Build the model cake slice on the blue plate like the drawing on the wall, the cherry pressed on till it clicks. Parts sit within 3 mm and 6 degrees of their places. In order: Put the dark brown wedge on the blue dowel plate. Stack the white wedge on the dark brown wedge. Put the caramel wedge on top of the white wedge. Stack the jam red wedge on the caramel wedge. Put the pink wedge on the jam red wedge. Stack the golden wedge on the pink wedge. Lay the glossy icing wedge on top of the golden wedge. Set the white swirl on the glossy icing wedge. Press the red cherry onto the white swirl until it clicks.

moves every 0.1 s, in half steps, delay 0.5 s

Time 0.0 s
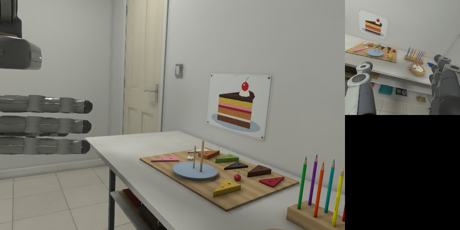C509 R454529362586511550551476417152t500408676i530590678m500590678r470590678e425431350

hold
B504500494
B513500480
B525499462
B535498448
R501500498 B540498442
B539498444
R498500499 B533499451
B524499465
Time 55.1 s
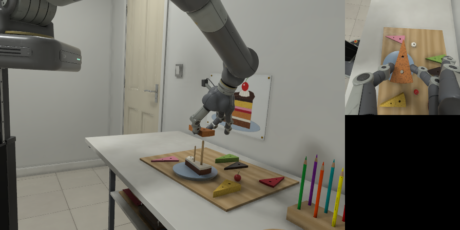C509 R531548477472583548582495557037t500468675i530607671m500528678r470599675e485446384

hold
hold
hold
hold
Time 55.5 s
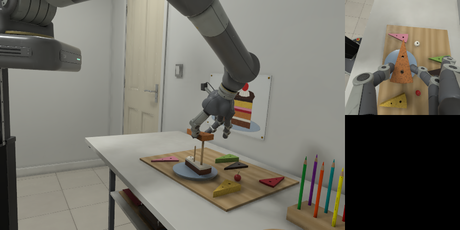C509 R530551475470583547581496559037t500468675i530607671m500528678r470599675e486448385

R500504500500498500500e502508501
R502510501e502514501
R502512501
R500512500
R500514500
R500520500
R500526500
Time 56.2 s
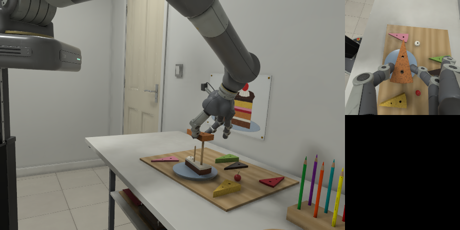C509 R530552475470583546580496560037t500468675i530607671m500528678r470599675e486448385

R500528500
R498524499
R500520500
R500524500
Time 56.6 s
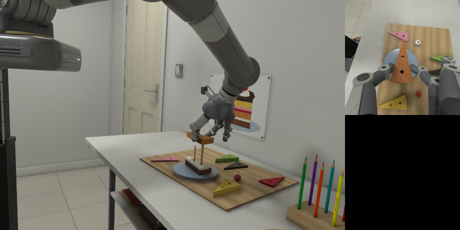C509 R531555476470583546580496560037t500468675i530607671m500528678r470599675e486451385

R500532500
R500542500
R500550500
R500544500e502536505
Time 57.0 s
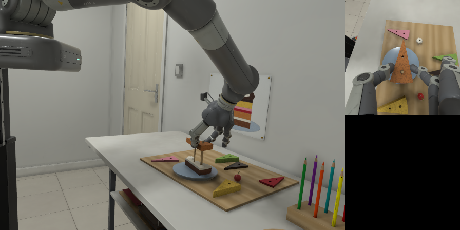C509 R531560475469583546580496560037t500468675i530607671m500528678r470599675e487454386

R500534500
R500522500
R500512500500500500500
R500506500
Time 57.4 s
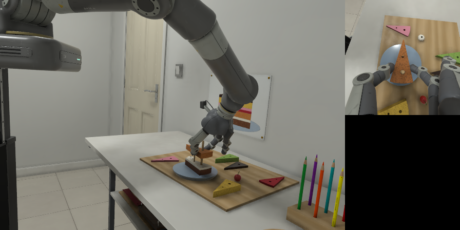C509 R531568475469583546580496560037t500468675i530607671m500528678r470599675e488458388

hold
hold
hold
hold
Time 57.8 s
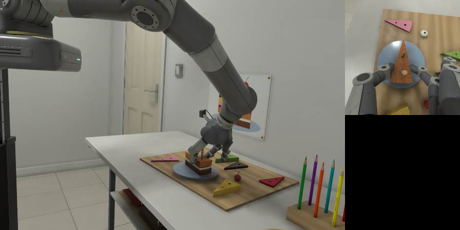C509 R531575476469583546580496560037t500468675i530607671m500528678r470599675e488465389

Rt500510499i500502498m500483496r500500499
Rt500493505i500505496m500502503r500507496
Rt500466507i500510493m500526506r500515491
Rt500448503i500520485m500552503r500519488
Rt500447496i500518486m500551499r500516489
R500498500i500510492m500536495r500512490
Ri500505496m500520495r500508493
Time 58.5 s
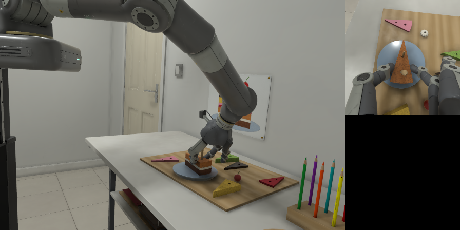C509 R531575476469583546580496560037t500468675i530607671m500528678r470599675e488465389

Rt500492497i500502498
Rt500498499i500502498r500503497
R500496500t500506499m500492499r500504496
R500490500t500510500m500488500
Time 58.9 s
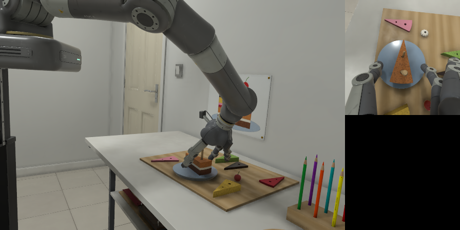C509 R531576476469583546580496560121t500426682i530619662m500571683r470617664e488465389

R500480500500504500500t500511499
R500470500498510499500t500510499m500490499
R501458498498516499500t500508499m500490499
R504450497497522498500t500506500m500490500
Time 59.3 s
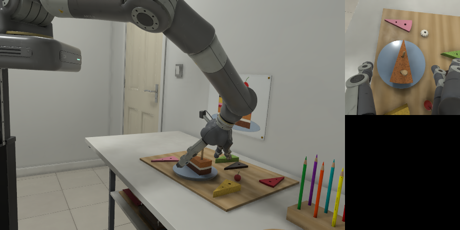C509 R531575476469583546580496560152t500409676i530622659m500590679r470621661e488465389

R508446498497526498500t500506500m500489500
R513444498497530498500t500507500m500488500e484448475
R521450496494534499500t500507500m500489500e484450480
R528456495494536499500t500508500m500488500
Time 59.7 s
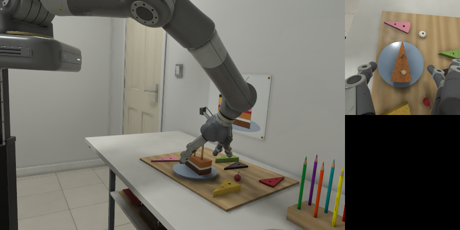C509 R531571476471583547582496557133t500421676i530622659m500577679r470620661e488462388

R534466496494536499500t500508500m500488500
R539474496494536499500t500509500m500488498
R541482495496536500500t500509500m500488492
R547490494496536500500t500509500m500488486
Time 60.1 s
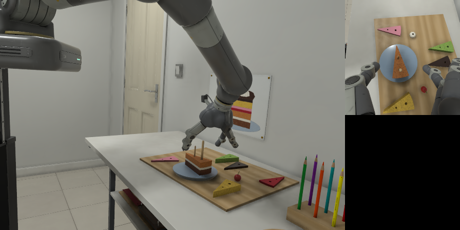C509 R533560475482585549592496540112t500428676i530622659m500563678r470620661e484450382

R552498492494536499500t500509500m500488485
R554506493493534501500t500509500m500496493
R557512495493536501500t500510495m500497494e515490538
R561518493493536501500t500512490m500499497
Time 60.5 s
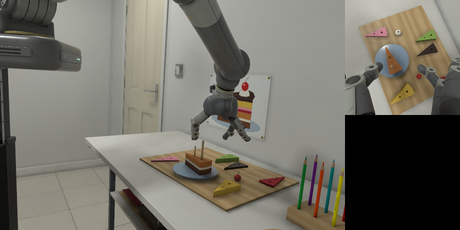C509 R540552474496588548599497513089t500437676i530622659m500549678r470620661e483440382

R564522492493536501500t500512486
R566526493493536501500t500511487
R567530494493536501500t500507498i500501499m500496499r500504497
R567532491495536502500t500497503i500502498m500500501r500505495
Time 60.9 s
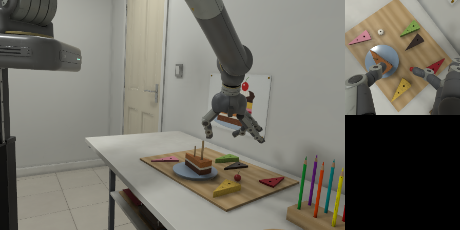C509 R552551472508590543599498486065t500446676i530622659m500534663r470620661e485434388

R567536491495536502500t500499499m500501500
R567542491495536502500t500501494i500503497r500503497
R563546494495534502500t500502498i500502498m500496499r500500501
R558550494495532502500t500499499i500503497m500500501r500501500e517562555
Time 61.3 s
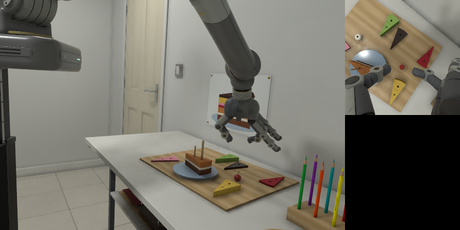C509 R566556470518592535591498459049t500461664i530622659m500533660r470620661e489435398

R549550495495526502500t500500499m500498500
R537550495497520501500t500501497i500505496m500502500
R524544497497514501500
R514538499497508501500
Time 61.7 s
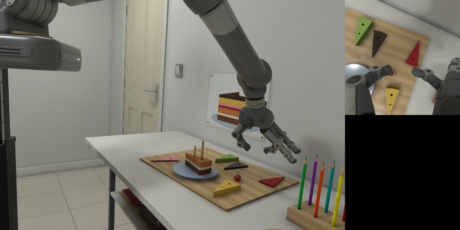C509 R581564468524594526577499436047t500463661i530621660m500533660r470624657e494442411

R508530498498504499500m500501500
R504522497
R503512499
R500508500
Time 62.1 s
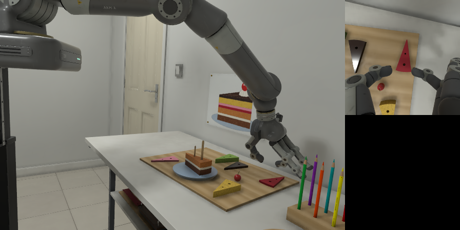C509 R592575467526595519562498422045t500464659i530621660m500532660r470625657e497456421

R500504500
hold
hold
hold
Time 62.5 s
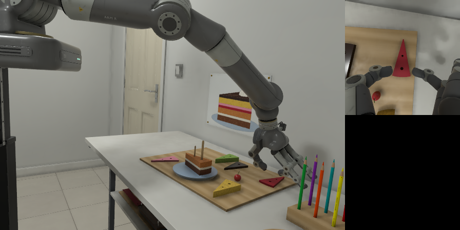C509 R594582466526595516559498419045t500464658i530625657m500533660r470625657e497464426

R500500500
hold
hold
R500510500
R500520500500502500500
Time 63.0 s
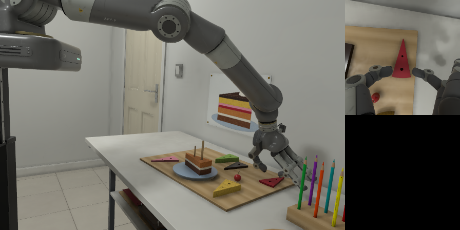C509 R594583467526595516559498419046t500464658i530625657m500533660r470625657e497465426

R500528500
R500528500
R500520500
R500512500
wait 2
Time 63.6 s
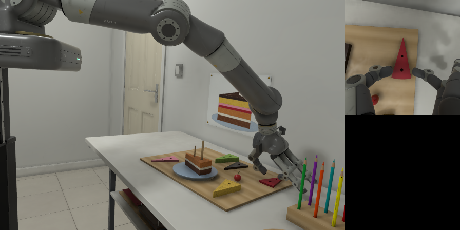C509 R594586466526595516559498419046t500464658i530625657m500533660r470625657e497467427

hold
hold
hold
Rt500503500m500495500
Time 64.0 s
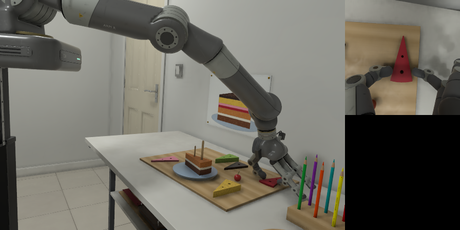C509 R594590466526595516558498419046t500464658i530625657m500533660r470625657e496472428

hold
Rt500503500
Rt500506500m500495500
Rm500495500
Rt500502499i500499501m500497499
Rt500505497i500496504m500490495r500496503
Rt500508496i500493506m500484492r500493506
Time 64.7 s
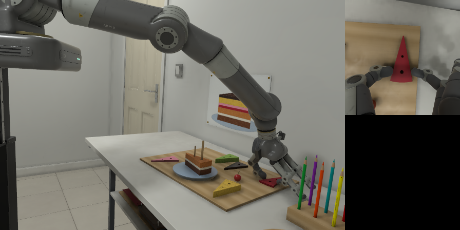C509 R594590466526595516558498419041t500466658i530625657m500530660r470625657e496472428

Rt500510495i500492507m500482491r500493506
Rt500512495i500490508m500481491r500492506
Rt500513495i500492506r500492506
Ri500493505m500480491r500492506
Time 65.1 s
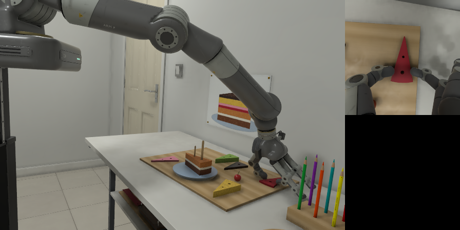C509 R594590466526595516558498419037t500469658i530625657m500529661r470625657e496472428

Rr500492505
R500494500500498500500r500492505
R500482500500494500500i500498501r500492505
R497462501500488500500i500497501r500492505
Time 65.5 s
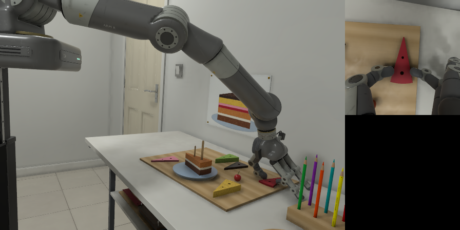C509 R594590466526595516558498419037t500468658i530617664m500528660r470618662e496472428

R491444500500476500500
R481432501500464500500t500513494i500495503r500496502
R467426502502456501500i500493504e498438442
R451426505502450501500i500492504e494438437
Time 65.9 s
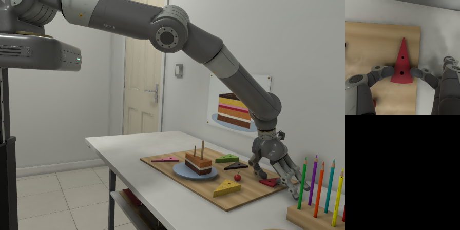C509 R594589466526595516559498419036t500468659i530609670m500528660r470607670e497472428

R442432506501446503500i500496502r500499500e487440445
R431442510501446503500i500497501r500498501e487448449
R424450513501446503500i500497501r500498501e485454453
R418456512501446503500r500497501e485460457
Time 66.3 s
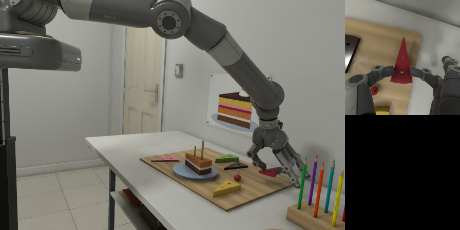C509 R592578467524595520572497431036t500468659i530605671m500528660r470600675e497461422

R411464512501446503500
R410468514501444503500
R407472515500444504500
R407474515500446504500
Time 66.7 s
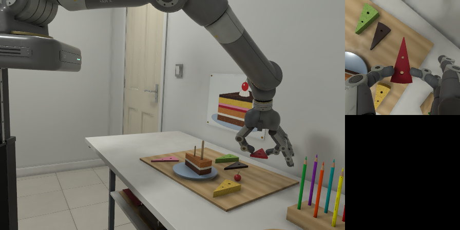C509 R580564469514595528593497463036t500468659i530599675m500528660r470598675e495448409

R407480515501446503500e487476482
R413486513501450503500e492486486
R424494513500456504500e495492493
R440506510500466504500
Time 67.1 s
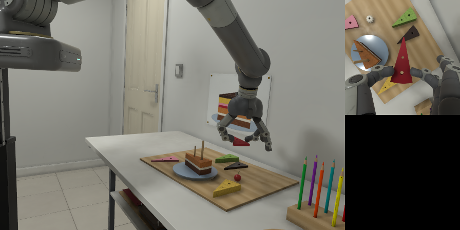C509 R561555472502595531600497504036t500468659i530595676m500528660r470595676e491438401

R457518508499476502500
R475520504499486502500
R489514503
R497508501
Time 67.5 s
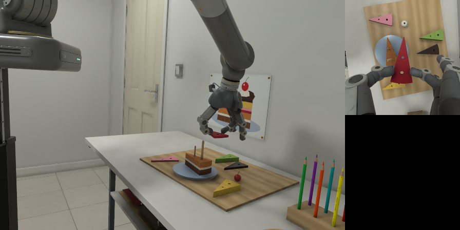C509 R541550475489595529591498542036t500468659i530595676m500528660r470595676e488432397

R500504500
R500500500500498500500
R500500500
R500500500500500500500
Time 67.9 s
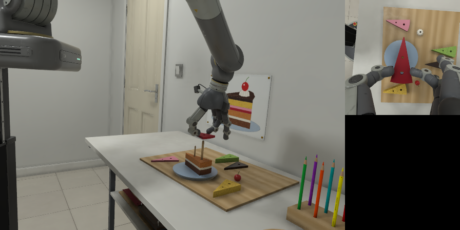C509 R531553476482595526581499559036t500468659i530595676m500528660r470595676e488432397

hold
hold
hold
hold
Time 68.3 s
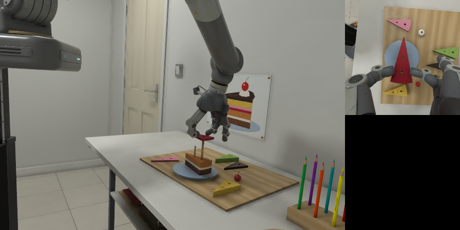C509 R530554477481595526580499560036t500468659i530595676m500528660r470595676e489433398

hold
R500502500
R501506498502500501500
R501510498
R501512498502500501500
R500512500
R500510500
R500510500
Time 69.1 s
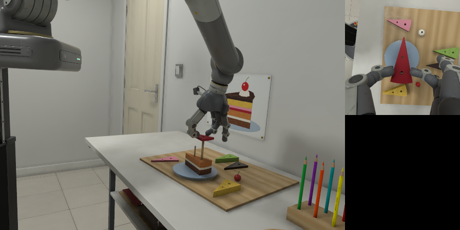C509 R530555477481595526580499560036t500468659i530595676m500528660r470595676e489433398

R500512500
R500512500
R500510500
R500510500
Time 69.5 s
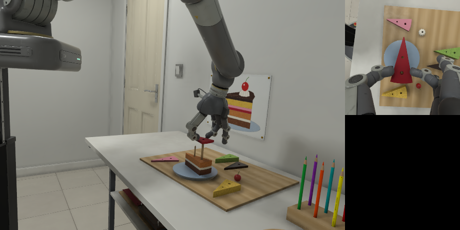C509 R530557476481594527580499560036t500468659i530595676m500528660r470595676e489436397

R501512498
R501512498
R500510500
R500510500
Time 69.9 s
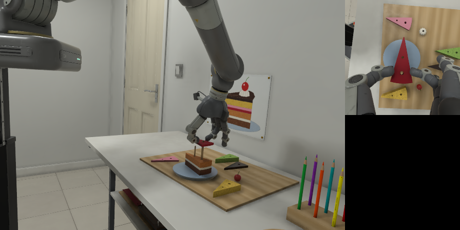C509 R530560476481594527580499560036t500468659i530595676m500528660r470595676e490437398

R500510500
R500510500
R500512500
R500512500
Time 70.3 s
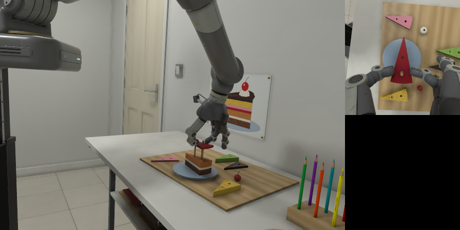C509 R530562476481594527580499560036t500468659i530595676m500528660r470595676e490439398

R501512498
R501510498t500514493i500499500r500499500
R500510500e500512496
R501512498
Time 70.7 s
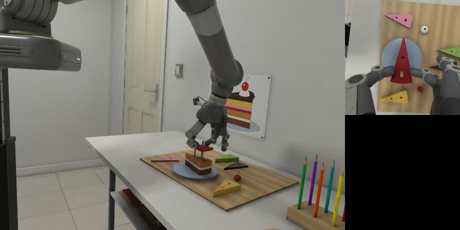C509 R530564476481594527580499560036t500468659i530595676m500528660r470595676e491440399

R501512498
R500500500
R501498498
hold
